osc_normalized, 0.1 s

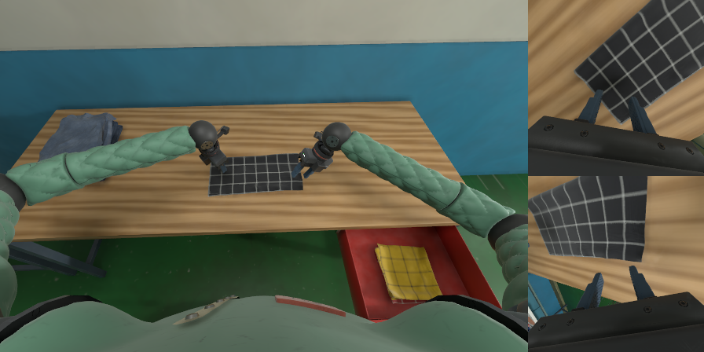R 626 -138 900, -4 42 -91, 20 -88 -42, 47. L 675 174 895, 21 -6 -98, -73 -67 -12, 46. Base. Head 0 54. Camera 135 0 1584, 58 0 -82, 0 -100 0

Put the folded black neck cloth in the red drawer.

[-0.002, 0.063, -0.006, -0.048, 0.010, -0.019, 0.10, 0.070, -0.046, -0.006, -0.001, 0.042, 0.099, 0.10, 0.000, 0.000, 0.000, 0.000, 0.000]
